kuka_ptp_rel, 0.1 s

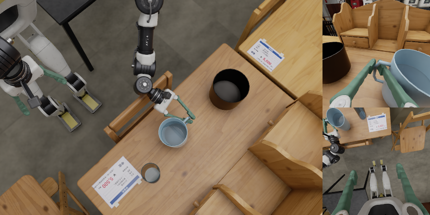R joints 156 7 -99 105 -75 39 -170, 434 -23 500, 0 0 -100, 0 -100 0, 124. L joints 88 33 -121 79 37 -62 -97, 757 330 129, 92 24 -31, 19 -97 -17, 4. Torso joints 485. Camera 882 36 1278, -21 20 -96, 70 71 -1

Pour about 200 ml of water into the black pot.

R: PTP_REL {A1 0.01, A2 0.03, A3 0.04, A4 0.07, A5 0.00, A6 -0.01, A7 0.06}
L: PTP_REL {A1 1.09, A2 0.02, A3 -0.77, A4 1.06, A5 0.45, A6 -1.10, A7 -1.53}
L: GRIP(0.3)
